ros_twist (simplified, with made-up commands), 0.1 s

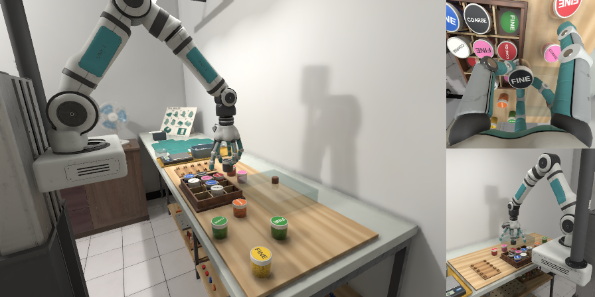R 545 -17 994, 1 1 -100, 60 -80 0, 41, tips 0 -29 147, 90 -29 145, 16 23 147, -17 23 146, -89 -29 145. Base. Camera 138 -745 1264, 45 85 -25, 88 -48 -4

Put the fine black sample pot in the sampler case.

twist: {linear: {x: -0.107, y: -0.068, z: -0.030}, angular: {x: 0.00, y: 0.00, z: 0.00}}
gripper: {position: 0.026}
thumb: {thumb_x: 0.000, thumb_y: 0.000, thumb_z: 0.000}
index: {index_x: 0.000, index_y: 0.000, index_z: 0.000}
middle: {middle_x: 0.000, middle_y: 0.000, middle_z: 0.000}
ring: {ring_x: 0.000, ring_y: 0.000, ring_z: 0.000}
little: {little_x: 0.000, little_y: 0.000, little_z: 0.000}
cmd_vel: {linear: {x: 0.000, y: 0.000}, angular: {z: 0.00}}
